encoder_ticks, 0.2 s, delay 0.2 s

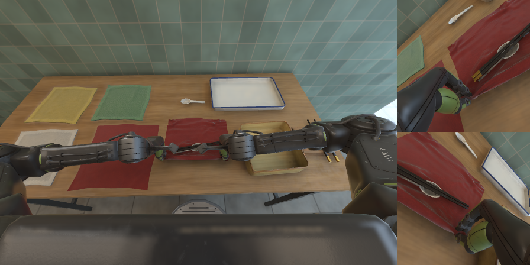R joints 66 39 -99 132 33 -90 95, 337 -103 34, -16 -5 -99, 99 2 -16, 0, tips 16 32 123, 23 45 124, 7 45 124, -10 43 56, -22 42 51. L joints 51 53 -84 136 29 -83 85, 331 150 32, -17 -5 -98, -98 -1 17, 0, tips 14 -40 125, 24 -50 126, 5 -51 125, -10 -43 56, -22 -42 51. Torso joints 450. Base. Head 0 57. Camera 92 0 585, 54 0 -84, 0 -100 0
2802,2489,917,3544,2418,1029,3130,0,16,32,123,23,45,124,7,45,124,-10,43,56,-22,42,51,2632,2651,1087,3591,2377,1103,3019,0,14,-40,125,24,-50,126,5,-51,125,-10,-43,56,-22,-42,51,450,0,0,2048,2047,2699

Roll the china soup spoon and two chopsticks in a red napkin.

2819,2484,938,3521,2477,1035,3102,0,16,45,119,21,39,121,5,40,121,-10,43,56,-22,42,51,2654,2644,1108,3562,2452,1110,2992,0,17,-60,117,21,-41,122,6,-44,120,-10,-42,56,-21,-41,51,450,0,0,2048,2047,2699
